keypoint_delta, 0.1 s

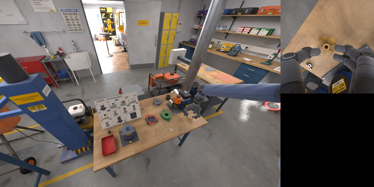R 531 833 624, 0 100 -1, -88 0 48, 36, tips 0 -30 159, 15 28 160, -15 29 160. Base. Camera 879, 0 63 77, 100 1 0

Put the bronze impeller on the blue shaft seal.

R500522492504501499497501505t500500500i500500500m500501500 B500500500
